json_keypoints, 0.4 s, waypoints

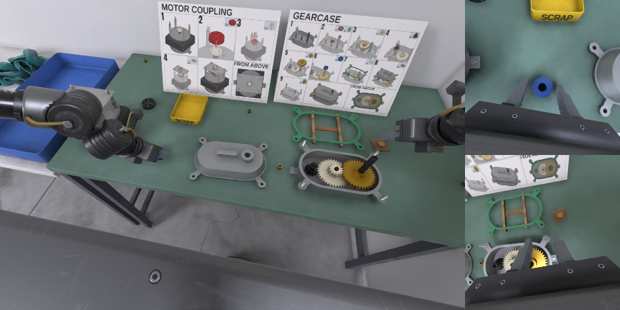R 530 -340 155, 50 5 -86, 10 -100 0, 41. L 448 321 23, 46 -12 -88, -26 -97 -1, 55. Base. Head 11 57. Camera 119 14 595, 53 10 -84, 19 -98 0
{"right": {"points": [469.7, -346.2, 259.1, 526.9, -309.6, 155.5, 532.7, -370.2, 155.3]}, "left": {"points": [392.9, 335.4, 128.8, 438.1, 285.5, 22.7, 457.5, 357.5, 23.3]}, "base": [0.0, 0.0, 0.000], "head": [0.190, 0.998]}

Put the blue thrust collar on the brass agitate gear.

{"right": {"points": [469.8, -346.6, 258.9, 526.9, -310.1, 155.3, 532.7, -370.6, 155.0]}, "left": {"points": [392.6, 334.6, 124.4, 443.1, 303.8, 18.6, 452.2, 337.3, 18.9]}}
